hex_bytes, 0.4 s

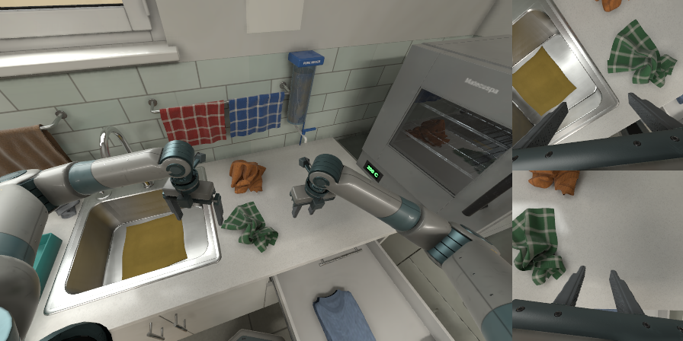R 168 611 397, -3 98 17, 98 -1 20, 51. L -184 570 348, 0 100 0, 99 0 -14, 128. Base. Head 8 45. Camera 1629, 0 71 71, 100 0 0

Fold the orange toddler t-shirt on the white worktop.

A4B4D089D820770779B527FF7F7801800800800000800800800800800
